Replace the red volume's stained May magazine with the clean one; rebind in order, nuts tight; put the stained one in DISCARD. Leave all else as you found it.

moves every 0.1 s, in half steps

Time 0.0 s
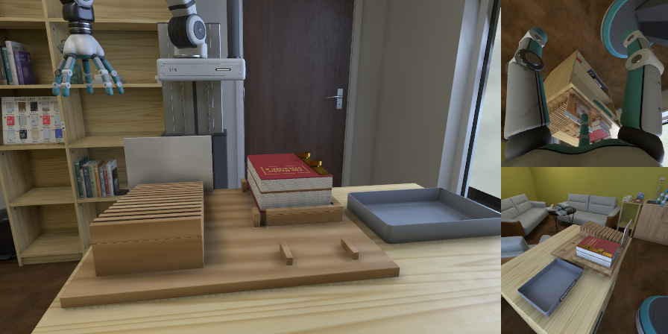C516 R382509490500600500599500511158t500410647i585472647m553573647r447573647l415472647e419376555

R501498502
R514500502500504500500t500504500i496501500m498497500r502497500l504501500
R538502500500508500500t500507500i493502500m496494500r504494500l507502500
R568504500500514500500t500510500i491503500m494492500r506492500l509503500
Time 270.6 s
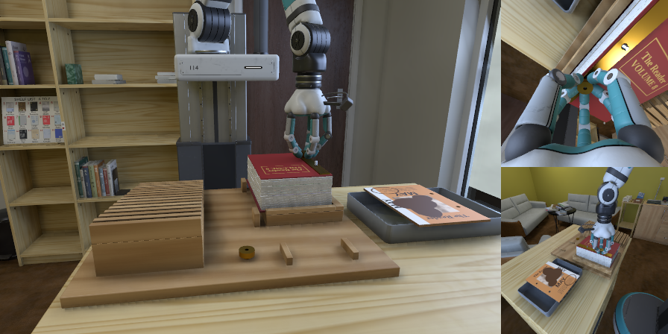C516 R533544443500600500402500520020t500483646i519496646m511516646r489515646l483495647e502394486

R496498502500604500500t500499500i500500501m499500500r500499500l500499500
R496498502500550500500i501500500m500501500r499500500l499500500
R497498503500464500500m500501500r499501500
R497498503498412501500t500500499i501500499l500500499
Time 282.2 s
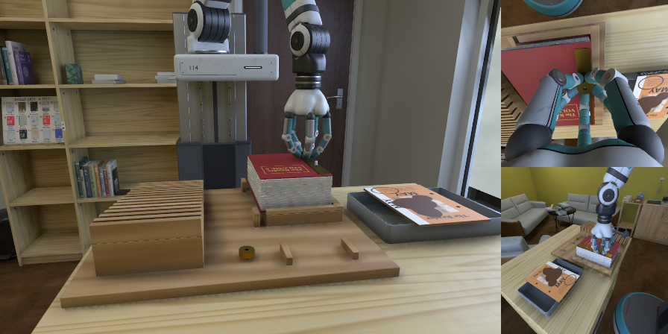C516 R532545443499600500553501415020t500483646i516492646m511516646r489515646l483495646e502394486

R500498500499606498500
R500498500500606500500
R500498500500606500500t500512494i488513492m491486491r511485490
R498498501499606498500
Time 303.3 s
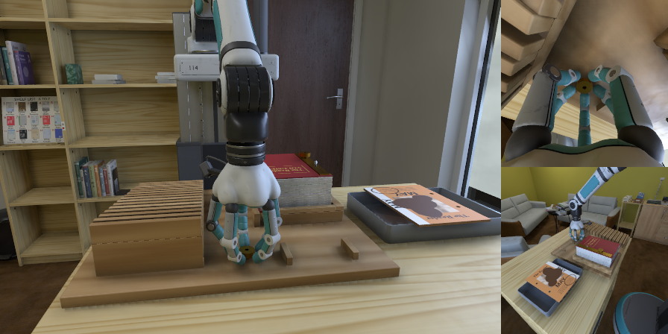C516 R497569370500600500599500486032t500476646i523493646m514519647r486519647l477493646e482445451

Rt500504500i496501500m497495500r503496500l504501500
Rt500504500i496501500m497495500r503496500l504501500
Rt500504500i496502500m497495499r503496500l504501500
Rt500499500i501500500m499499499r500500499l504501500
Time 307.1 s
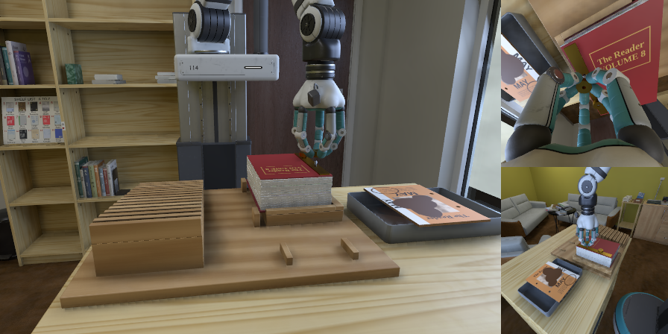C516 R535539424500600500467500594020t500481646i518494646m510513647r489514646l482494645e500398480

R496506502
R495508504
R495506504
R497506503
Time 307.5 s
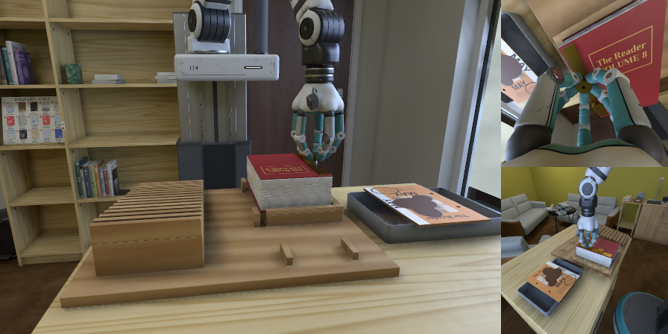C516 R535541424500600500467500594020t500481646i518494646m510513647r489514646l482494645e500399479

R498506501
R498504501
R496508502t500511494r511488491l514503492
R497508503
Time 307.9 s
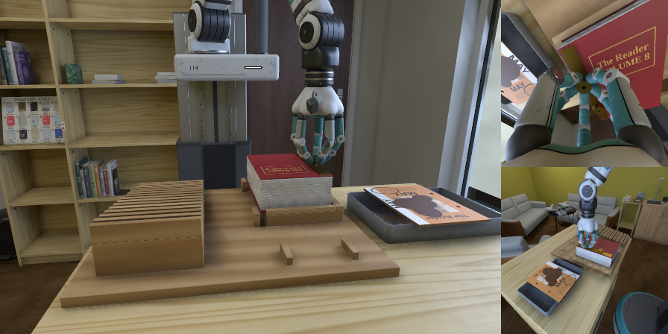C516 R535543424500600500467500594020t500481646i518494646m510513647r489514646l482494645e501400478

R497506503
hold
R497498503
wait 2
R497498503500528500500
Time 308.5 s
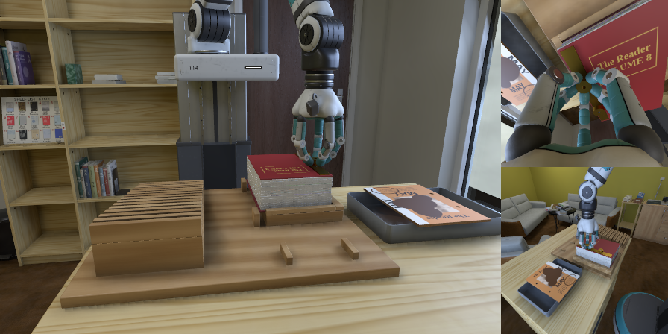C516 R535544424500600500467500594020t500481646i518493646m510513646r489514646l482494645e501401478

R497498503500572500500
R499498503500598500500
R499498503500606500500
R499498503500606500500
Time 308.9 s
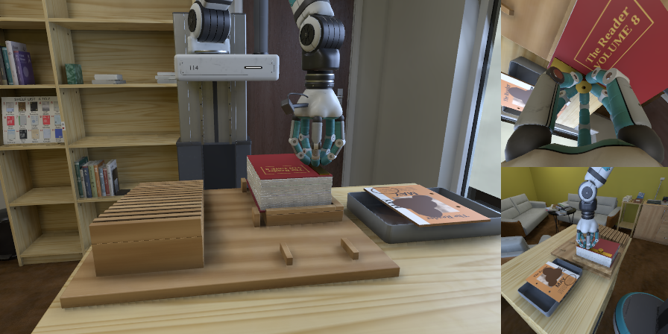C516 R535544424500600500531500595020t500481646i518493646m510513646r490514646l482494646e501401478

R499498503500604500500
R499498503500606500500
R499498503500606500500
R499498503500606500500
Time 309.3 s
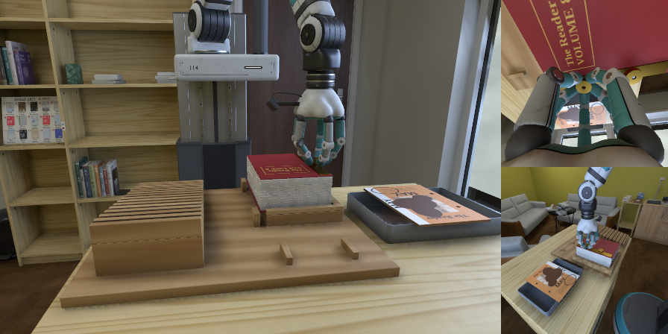C516 R535544424500600500585500553020t500481646i518493646m510513646r490514646l482494646e501401478

R498498501499606498500m489487491l515502493
R498498501499604498500
R498498501500604500500
R498498501500606500500
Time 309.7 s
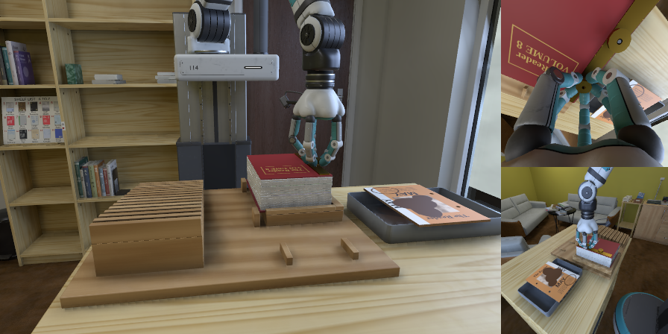C516 R535544423500600500595500468020t500481646i518493646m510513647r489514646l482494646e501401478

R498498501500606500500
R498498501500606500500
R496498502500606500500
R496498502499606498500
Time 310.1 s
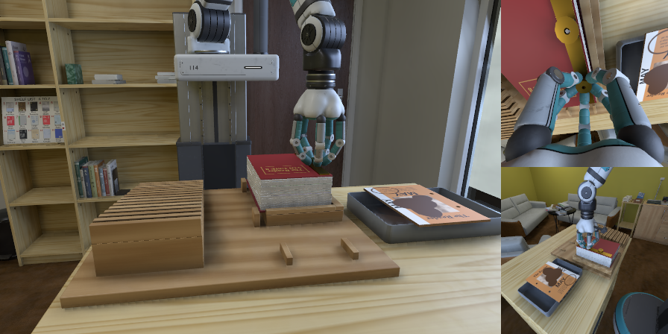C516 R535544423500600500542500409020t500481646i518493646m510513647r489514646l482494646e502401478

R496498502499606498500
R496498502500604500500
R496498502500604500500
R496498502500606500500
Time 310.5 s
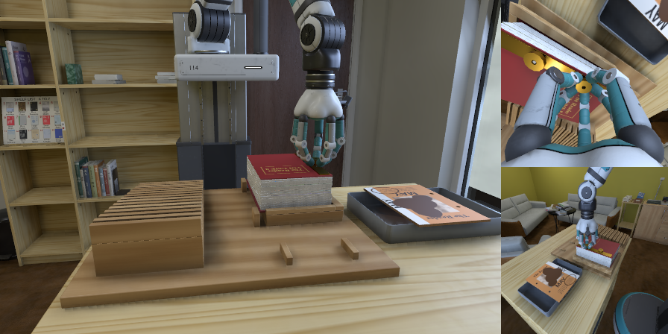C516 R535544423500600500465500406020t500481646i518493646m510513647r490514646l482494646e501401478

R496498502500606500500
R496498502500606500500
R496498502500604500500
R495498504499604498500
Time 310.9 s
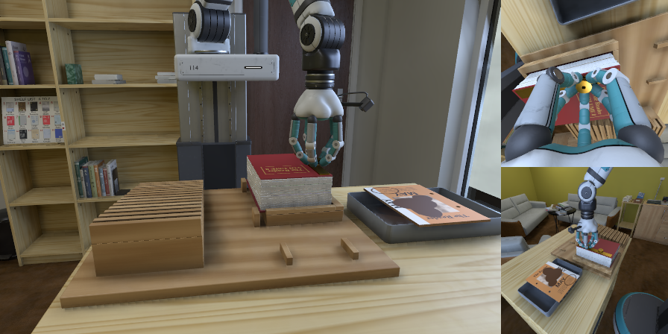C516 R535544423499600500409500460020t500481646i518493646m510513647r490514646l482494646e501401478

R495498504499606498500
R497498503500606500500r510488492l515502492
R497498503501606502500t500507497i490504495m494492495r506493496l509502495
R497498503500606500500t500501499i498501499m499499499r501499499l502500499
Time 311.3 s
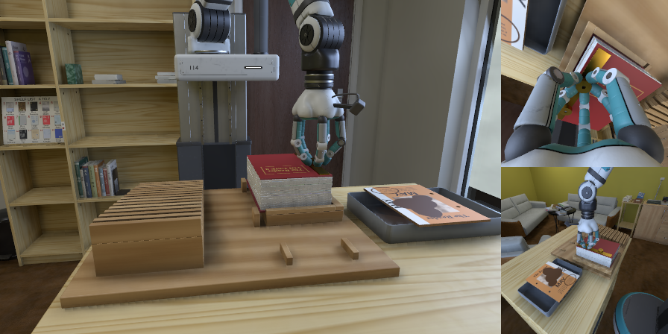C516 R534544423500600500407500538020t500481646i518493646m510513647r489514646l482494646e501401478

R497498503500578500500t500499500i501500500m500501500r500501500l499500500
R499498503500500500500m500501500
R501500502500428500500t500500499i501500500m500501500r500501500
R501498502500398500500t500499500m501501500l499500500
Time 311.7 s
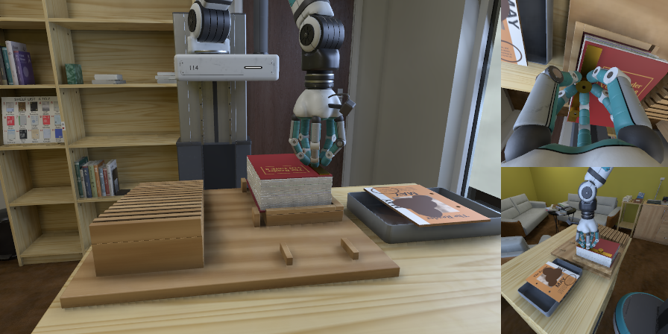C516 R535544423500600500410500544024t500478646i520493647m511515647r489516647l481494646e501401478

R498498501500394500500t500498500i502499500m502501500r498502500l498499500
R498498501499394498500t500498500m502500499
R498498501499396498500t500499500
R498498501500396500500m501501500r499502500l499500500
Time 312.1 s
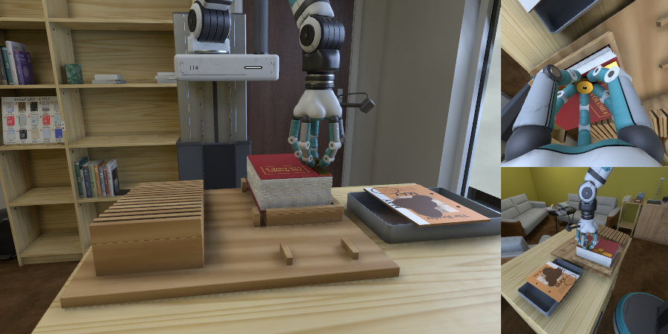C516 R535544423500600500406500466028t500477646i521492647m512516647r487517647l479493646e501401478

R498498501500394500500m501501500l499500500
R499498503500394500500
R497496503500396500500i501500500m502502500
R496496502500396500500m501502500l499500500
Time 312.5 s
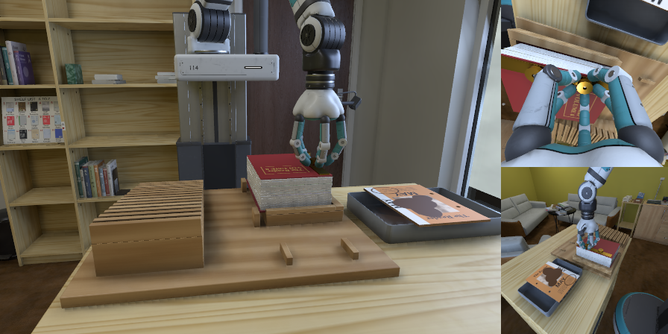C516 R535544423500600500450500414029t500477646i521492647m513517647r487519647l478493646e501401478

R498498501500394500500t500499500r499501500
R498498501500394500500
R498498501500396500500
R496498502500396500500
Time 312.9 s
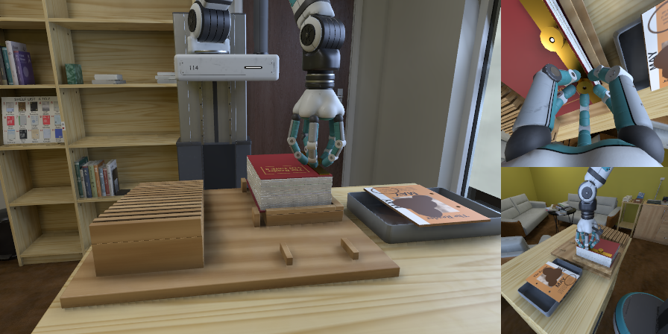C516 R535544423500600500527500404032t500476646i522492647m514519647r486519647l478493646e501401478

R497498503500394500500
R499498503500394500500
R498498501500396500500
R498498501500396500500
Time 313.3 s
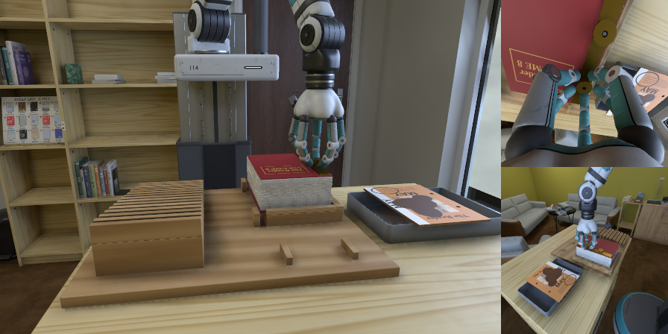C516 R535544423500600500592500460032t500476646i522492647m514519647r486520647l478493646e501401478

R498498501500394500500
R497498503500394500500
R497498503500396500500
R498498501500396500500
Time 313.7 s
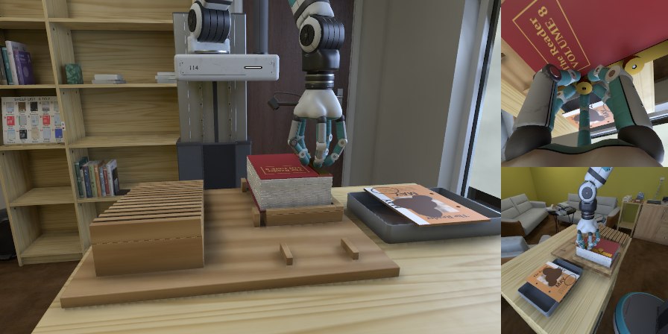C516 R535544423500600500592500538032t500476646i522492647m514519647r486520647l478493646e501401478

R498498501500394500500
R496498502500394500500
R497498503500396500500
R499496503500396500500i499501500m499498500r501499500l501500500
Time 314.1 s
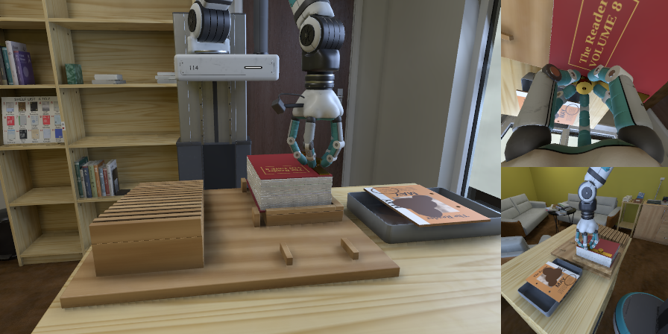C516 R535544423500600500546500589032t500476646i522492647m514519647r486520647l478493646e501401478

R499496503500394500500t500504501i496502500m497496500r503496500l504501500
R498498501499398498500i495502500m496496500
R496498502499430498500t500504500i495502500m496495500r503496500l504501500
R496498502500472500500t500506500i495502500m496495500r503495500l505501500
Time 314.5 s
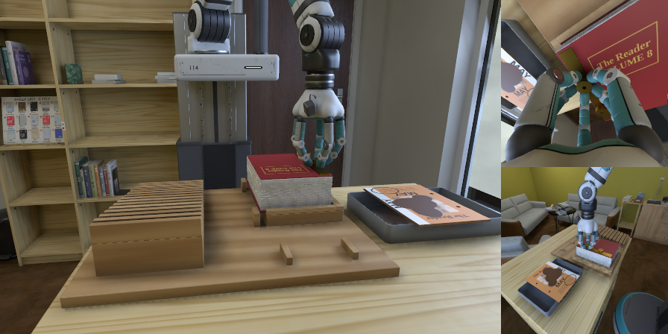C516 R535544423500600500470500595024t500479647i519494647m511516647r488516647l481494647e501401478

Rt500501499i499500499m500499499r503495499l502501500
Rt500504498i495502497m497494496r503496497l505502497
R499500503500504500500t500508495i488503493m493489492r507491493l511504493
R498498501500536500500t500512494i484505491m491486491r509488491l514505491
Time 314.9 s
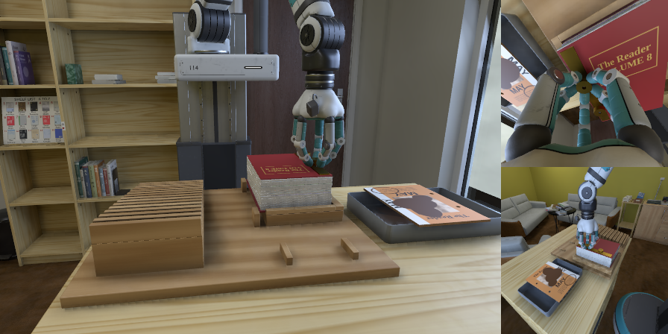C516 R535544423500600500468500595022t500480647i518494647m510515647r489515647l482494647e501401478

R498496501500578500500l513505493
R498496501500600500500m491487492l513504493
R498496501500604500500t500511494i485507491m490486491r507486491l515503492
R498496501499606498500i484507491m489486490r507485491l516503491
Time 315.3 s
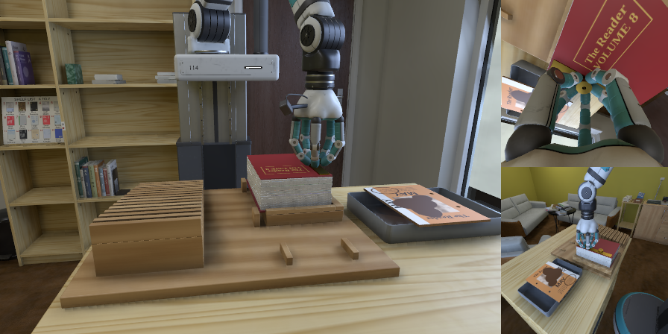C516 R535544423500600501534500594020t500481646i517494646m510514647r491515646l482495646e501401477

R498496501500606500500
R498496501500604500500
R498496501500604500500i485507491
R496496502500592500500
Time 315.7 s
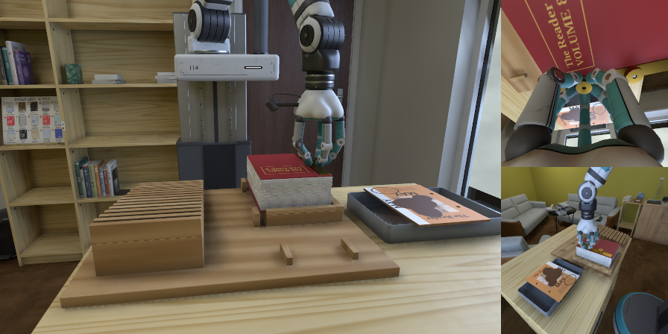C516 R535544423500600500587500550020t500481646i517494646m510514646r490515646l482494646e501401478

R496496502500564500500
R496496502500542500500
R496496502500536500500
R496496502500534500500
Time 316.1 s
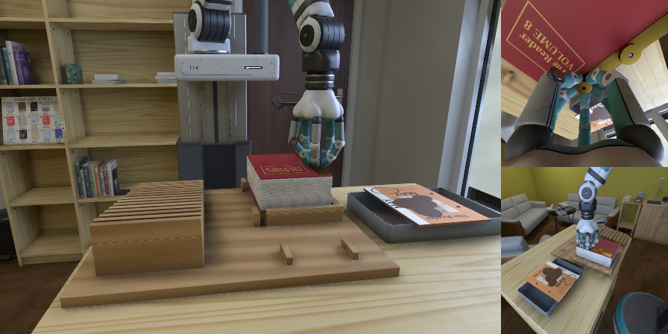C516 R535544423500600500600500506020t500481646i517494646m509514646r490515646l482494646e501401478

R496496502500534500500
R496496502500538500500
R496496502498564501500i485507491m491485491r507485491
R496496502498586501500
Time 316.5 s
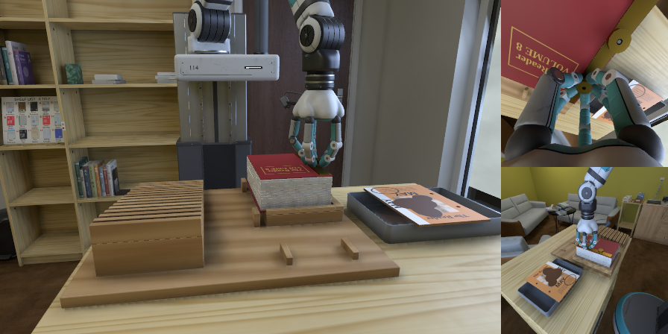C516 R535544423500600500595500467020t500481646i517494646m509514647r490515646l483494646e501401478

R496496502500576500500
R496496502500552500500
R496496502500538500500
R497496503500534500500
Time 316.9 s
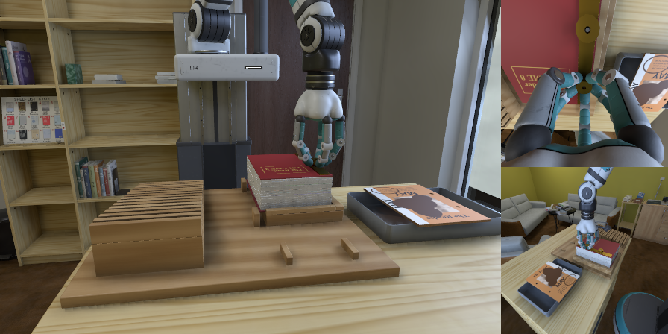C516 R535544423500600500571500430020t500481646i517494646m510514647r490515646l482494646e501401478

R496496502500534500500
R496496502500534500500t500512494i485508491r506484491l516503491
R497496503500534500500
R497496503500534500500
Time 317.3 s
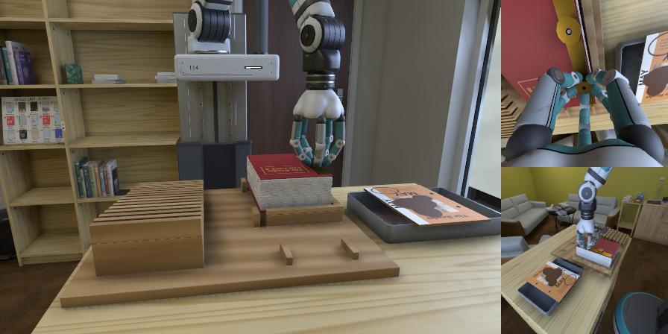C516 R535544423500600500553500415020t500481646i517495646m509514647r490515646l483494646e501401478

R495496504500532500500
R495496504500532500500
R497496503500534500500
R497496503500534500500
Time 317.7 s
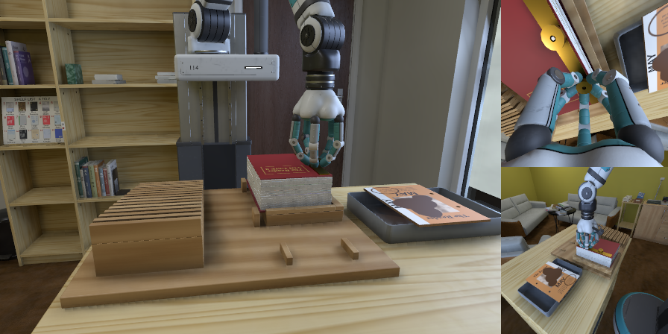C516 R535544423500600500530500405020t500481646i517495646m509515647r489514646l483494646e501401478

R497496503500542500500i484506491l515505491
R497496503500568500500
R497496503500592500500
R497496503500602500500
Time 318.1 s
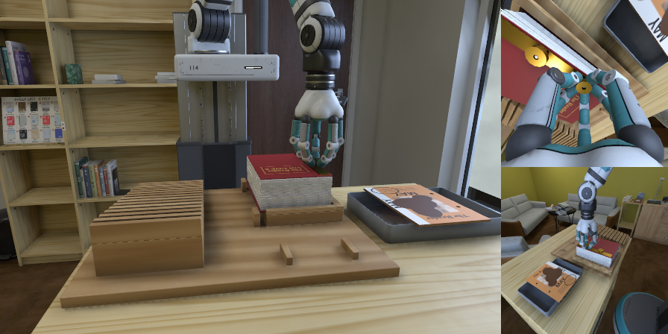C516 R535544423500600500487500401020t500481646i517495646m509515647r489515646l482494646e501401478

R497496503500604500500
R497496503500606500500
R497496503500606500500
R497496503500604500500
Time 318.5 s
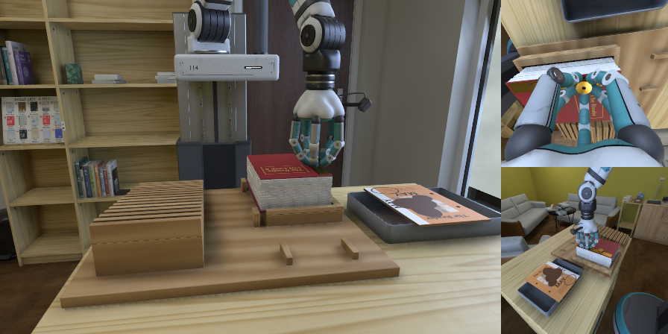C516 R535544423499600500415499448020t500481646i517495646m509515647r489515646l482494646e502401478

R497496503500604500500i485506491m492484490r508485491
R497496503500606500500
R497496503500606500500t500511494i485505491m493485491r507486491l515505492
R499496503499606498500t500506497i493503496m496493496r503493496l507502496
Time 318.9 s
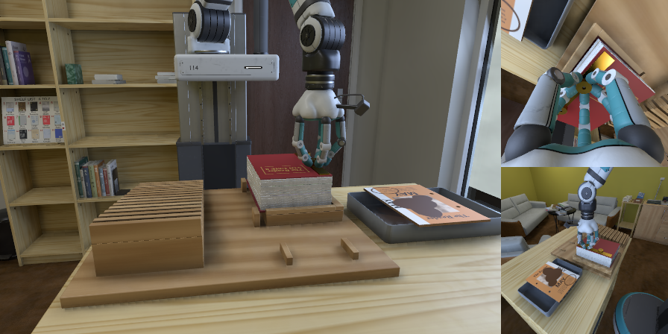C516 R535544423499600500403499524020t500481646i517494646m510514647r489515646l482494646e501401478

R499496503499606498500t500499500i500501500m499500500r499500500l500499500
R499496503500558500500i501501500m500501500r499500500l500499500
R499498503500472500500r499500500l500499500
R499498503500414500500t500500499i501500500m500501500r499500500l500500499
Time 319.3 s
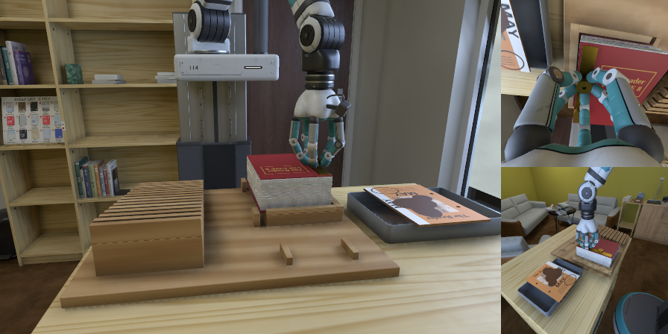C516 R535544423500600500416500555024t500479647i519494647m510516647r488516647l481493646e501401478

R499498503500396500500t500499499i501499499m501501499r499501499l498500499
R498498501500394500500t500496500i503498499m503502499r498503500l496499500
R498498501500396500500t500497500m503501499
R497498503500396500500l498500500
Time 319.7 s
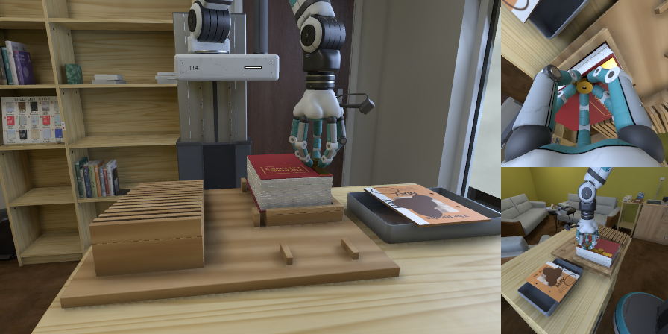C516 R535544423499600500402499480029t500476646i521493646m512518646r487518646l478492646e502401478

R497498503500394500500m502502500
R496498502500394500500
R498498501500396500500m501501500r500501500l500500501
R498498501500396500500
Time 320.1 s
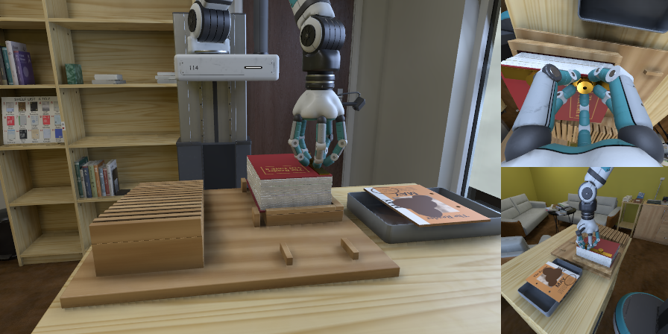C516 R535544423499600500446499416031t500476646i522493646m514520646r486519647l478493646e502401478

R498498501502394499500
R496498502502394499500
R496498502499396498500
R499496503499396498500
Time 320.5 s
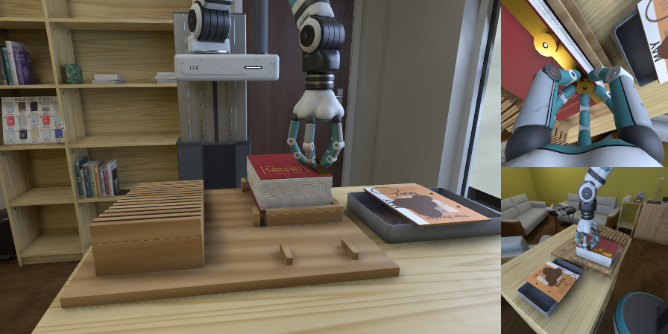C516 R535544423500600500513500401032t500476646i522493646m514520646r486519647l478493647e501401478

R499496503500394500500
R498498501500394500500
R498498501500394500500
R496498502500396500500
